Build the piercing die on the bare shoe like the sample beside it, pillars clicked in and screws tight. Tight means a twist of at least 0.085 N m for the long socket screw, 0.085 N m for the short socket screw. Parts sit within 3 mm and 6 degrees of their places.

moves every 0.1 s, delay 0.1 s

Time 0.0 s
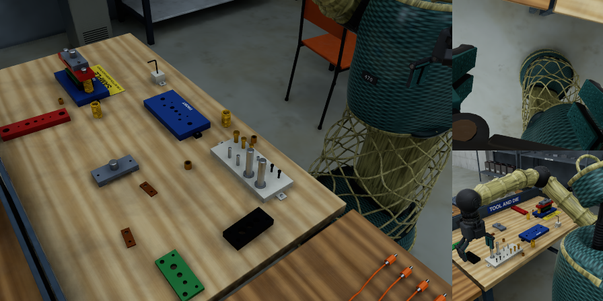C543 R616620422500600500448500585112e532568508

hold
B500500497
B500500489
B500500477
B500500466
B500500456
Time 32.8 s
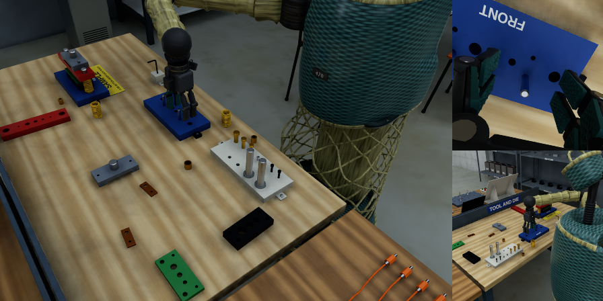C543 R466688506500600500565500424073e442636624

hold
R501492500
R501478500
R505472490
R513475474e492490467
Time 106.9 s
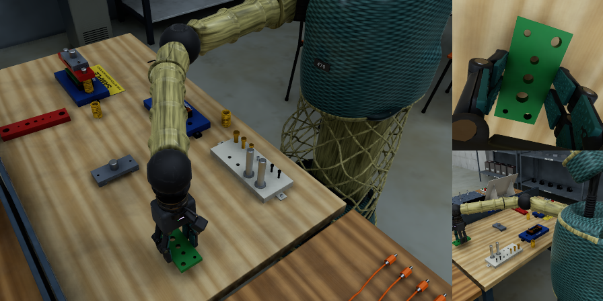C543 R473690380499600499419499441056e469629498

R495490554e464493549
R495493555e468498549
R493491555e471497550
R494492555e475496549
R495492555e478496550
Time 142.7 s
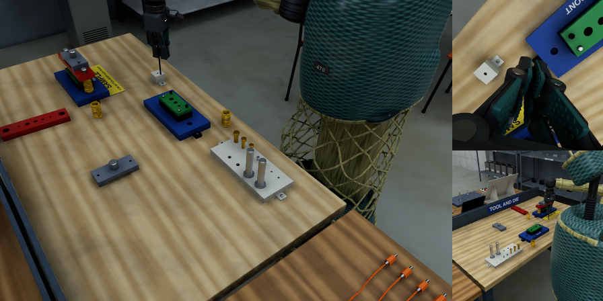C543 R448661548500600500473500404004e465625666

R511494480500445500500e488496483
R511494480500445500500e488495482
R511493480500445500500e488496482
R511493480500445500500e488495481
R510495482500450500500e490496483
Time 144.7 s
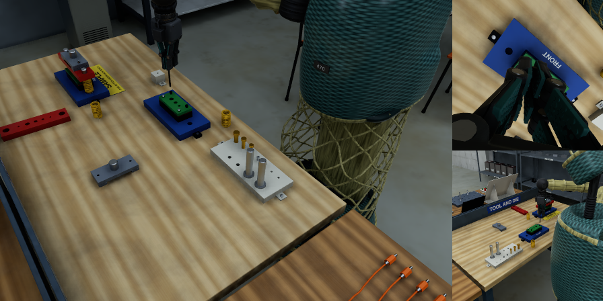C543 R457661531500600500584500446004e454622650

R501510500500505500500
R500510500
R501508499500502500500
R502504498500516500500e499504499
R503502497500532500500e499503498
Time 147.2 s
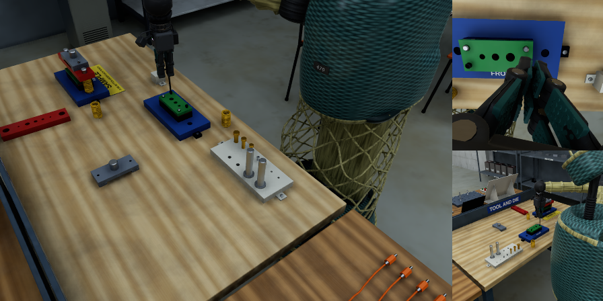C543 R453666528500600500464500593004e453621647

R501502505500552500500e503502506
R502502504500551500500e503501505
R502502504500552500500e502501503
R503502503500551500500
R504502503500551500500
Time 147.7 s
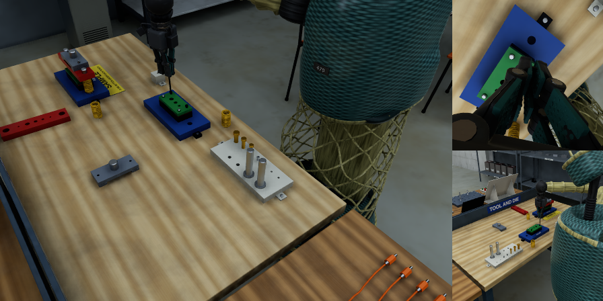C543 R453666531500600500564500577004e454621650

R503502502500538500500
R502502501499518499500
hold
R500501500500500500500
R500501499
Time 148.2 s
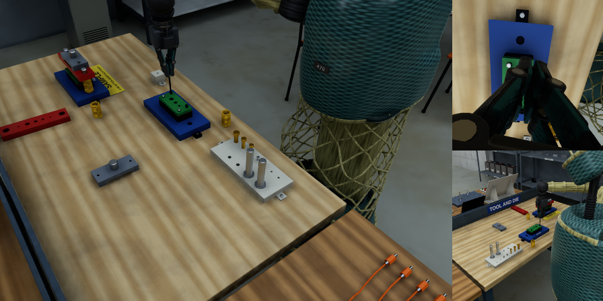C543 R454666532500600499591500542004e455620652

hold
R500499499500497500500
R500496499500492500500
R499495498500479500500
R498496497500463501500e498502497
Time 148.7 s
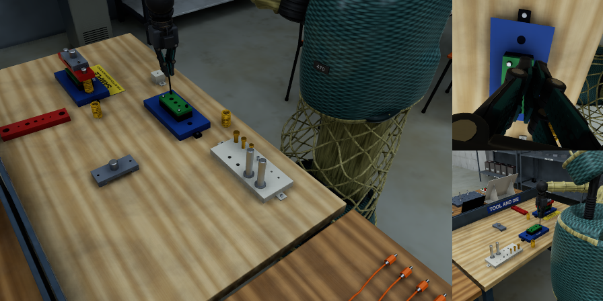C543 R454666531500600500586500550004e455620651

R498498496500453500500e498503497
R498499496500450500500e498501496
R498499495500450500500e497501496
R500499494500449500500e497499495
R501500494500448500500e497500495
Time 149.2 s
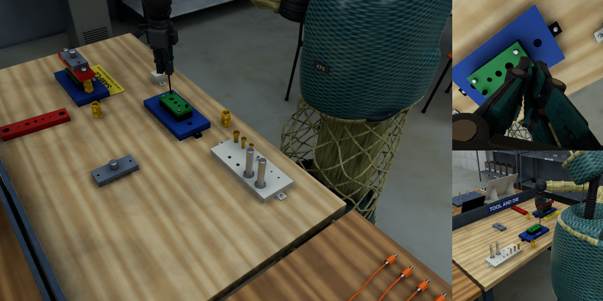C543 R452665529500600500516500599004e454621649

R502499495500447501500e497501495
R503499495500448500500e498500496
R504501496500447500500e498501496
R504499496500448500500e498501497
R505499497500448500500e499499497
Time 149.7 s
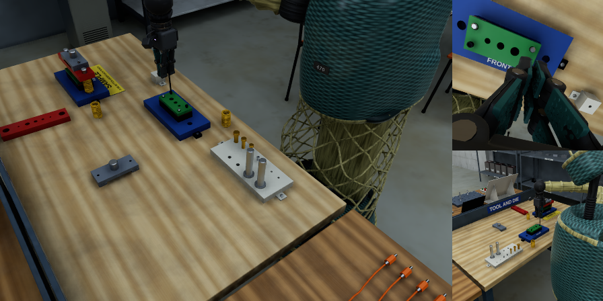C543 R453665527500600500426500567004e452621646

R506501498500447500500e499503498
R505499499500447500500e499501499
R505499500500448500500
R506500501500448500500
R505500502500448500500e501504502
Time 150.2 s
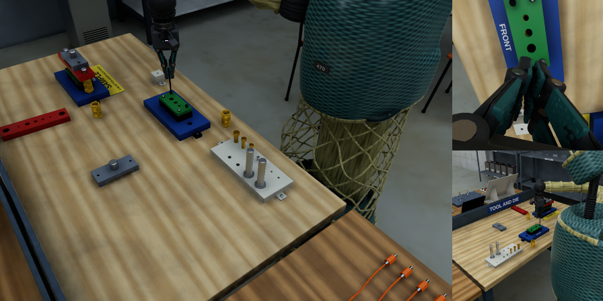C543 R456665526500600500403500476004e452621646

R504499502500447500500e501505502
R504499503500448500500e501504503
R503499504500449500500
R502500504500450500500
R501500505500450500500
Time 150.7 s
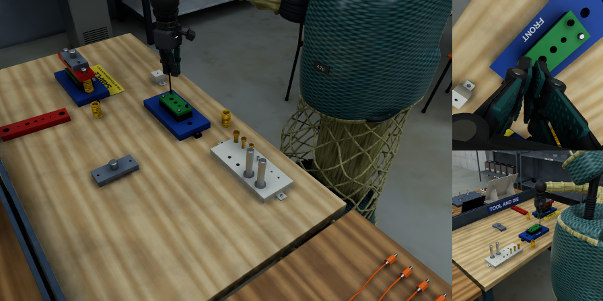C543 R458665528500600500466500406004e452622647

R500500505500449500500e503504505
R500500504500450500500e502504505
R499499504500450500500e502503504
R498499503500450500500e502501504
R497501503500450500500
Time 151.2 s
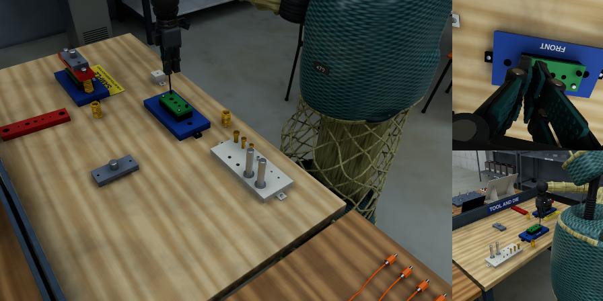C543 R457665531500600500556500417004e454623649

R497501502500463500500
R499504501500484500500
R501504500500496501500
hold
R501500500500500500500
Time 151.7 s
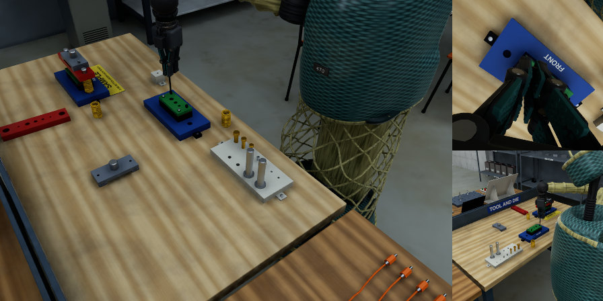C543 R457666531500600500586500448004e454624651

hold
hold
R501500499500510500500
R502500498500526500500
R503500497500540500500
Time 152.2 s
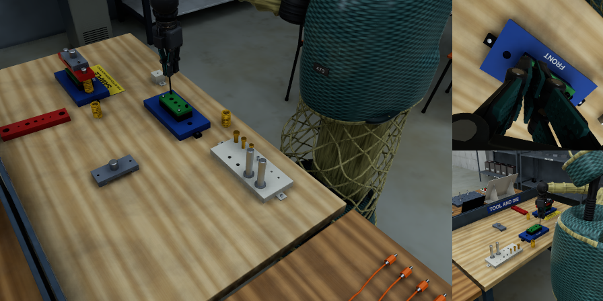C543 R457666531500600500579500439004e455624651

R503500496500547500500
R503500495500549500500e497501494
R502500495500550500500
R501500495500550500500
R500500495500551500500
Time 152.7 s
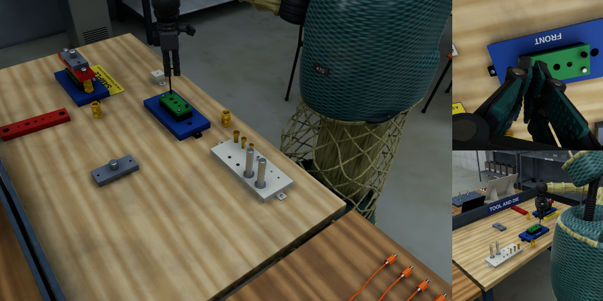C543 R458666529500600500503500400004e453623649

R500500495500551500500e498498495
R498500495500550500500e498499496
R498500496500550500500e498499497
R497500496500551500500e498499497
R497500497500552500500e499499498
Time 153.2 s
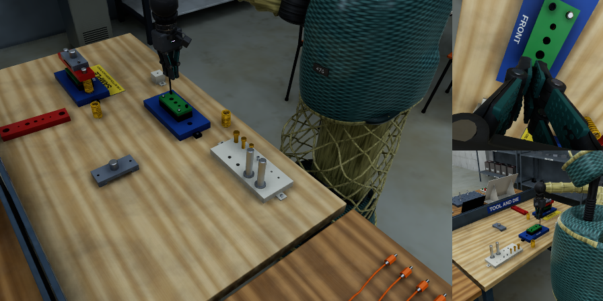C543 R457666527500600500420500440004e452621646

R496500498500553500500
R496500499500553500500
R496500500500552500500e500501500
R496500501500553500500
R496500502500553500500
